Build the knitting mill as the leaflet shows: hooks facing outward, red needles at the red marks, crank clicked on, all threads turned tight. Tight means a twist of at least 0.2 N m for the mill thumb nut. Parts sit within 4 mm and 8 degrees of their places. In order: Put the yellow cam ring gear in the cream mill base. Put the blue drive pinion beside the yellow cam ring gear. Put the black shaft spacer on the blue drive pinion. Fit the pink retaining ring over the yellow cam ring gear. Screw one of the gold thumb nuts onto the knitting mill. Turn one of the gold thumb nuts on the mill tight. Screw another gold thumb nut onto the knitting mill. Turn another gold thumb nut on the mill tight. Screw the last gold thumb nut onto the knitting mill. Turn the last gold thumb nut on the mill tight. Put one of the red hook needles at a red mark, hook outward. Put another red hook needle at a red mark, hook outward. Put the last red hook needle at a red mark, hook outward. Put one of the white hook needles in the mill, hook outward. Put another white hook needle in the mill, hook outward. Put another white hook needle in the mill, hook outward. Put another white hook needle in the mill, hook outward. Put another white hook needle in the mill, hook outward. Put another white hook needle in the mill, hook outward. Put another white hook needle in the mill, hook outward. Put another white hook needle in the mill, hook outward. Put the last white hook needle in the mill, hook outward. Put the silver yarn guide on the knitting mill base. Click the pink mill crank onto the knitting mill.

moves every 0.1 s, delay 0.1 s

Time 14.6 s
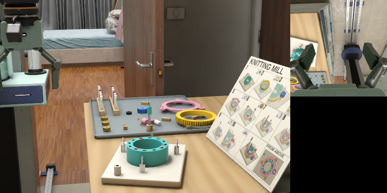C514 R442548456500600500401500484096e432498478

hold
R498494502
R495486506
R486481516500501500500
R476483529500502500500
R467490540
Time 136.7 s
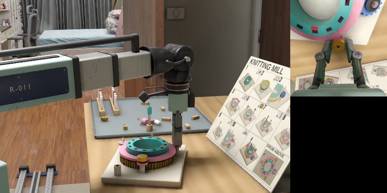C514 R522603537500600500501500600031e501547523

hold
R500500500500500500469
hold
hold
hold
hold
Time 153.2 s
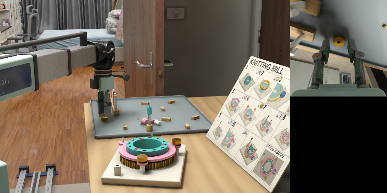C514 R462611631500600500552500415038e453553608

R500510500
R500507500
hold
hold
hold
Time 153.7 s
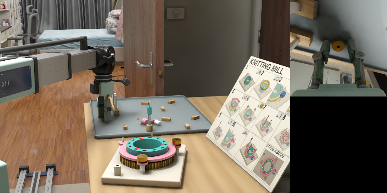C514 R462615631500600500552500414038e453557608

R500500500500500500462
hold
hold
hold
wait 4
R500489500
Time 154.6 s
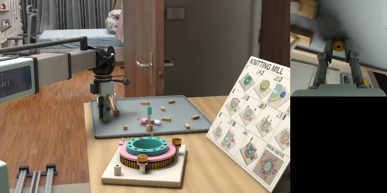C514 R462615631500600500552500414024e453557608

R500477498500499500500
R502467489500496500500
R505466477500492500500
R509473463500486500500
R512481452500481500500
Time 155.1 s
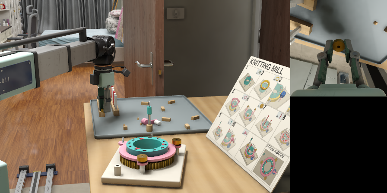C514 R463604627500600500557500418024e453549605

R514488445500478500500
R514491442500476500500
R515491440499476499500
R515491440499476499500
R515492440499476500500
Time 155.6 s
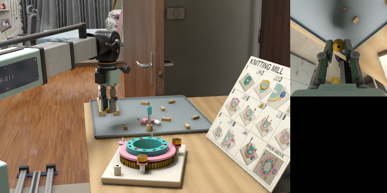C514 R469599602500600500581500441024e457544583

R515492440500476500500
R514492440500476500500
R514492440500476500500
R515492440499476500500
R515492440499476499500
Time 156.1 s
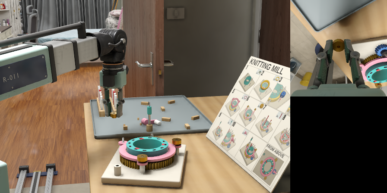C514 R476595576500600501597500474024e461541558

R515492440499476499500
R514492441500477499500
R513496445500477500500
R511501452499479500500
R508512465499485500500
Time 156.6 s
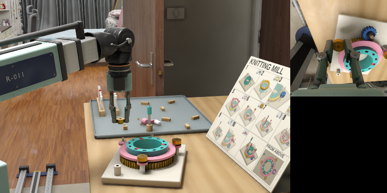C514 R482592551500600501600500509024e465538534

R505520478
R503518489
hold
hold
hold
